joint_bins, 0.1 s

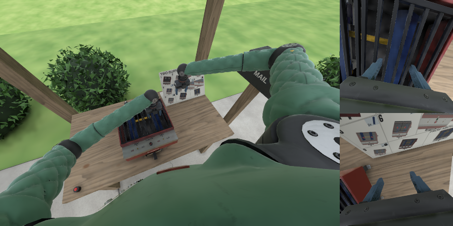R joints 77 58 -103 103 76 -68 50, 724 -363 207, 0 -1 -100, -1 -100 1, 72. L joints 45 19 -73 104 48 -99 75, 607 -94 168, 0 1 -100, -1 -100 -1, 74. Torso joints 945. Base. Head -21 56. Camera 132 -31 892, 52 -20 -83, -36 -93 0

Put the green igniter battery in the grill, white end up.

128 128 128 128 128 128 129 166 128 128 128 128 128 128 128 183 128 128 128 128 128 128
